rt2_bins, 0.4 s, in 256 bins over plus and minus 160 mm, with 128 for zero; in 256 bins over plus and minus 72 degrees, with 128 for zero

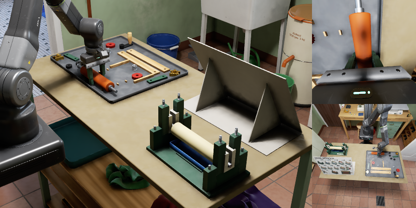R 480 205 22, 0 0 -100, -100 -3 0, 43. Base. Camera -288 -1275 890, 50 70 -51, 81 -59 -1

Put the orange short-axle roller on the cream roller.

0 128 127 134 128 128 128 177 128 128 128
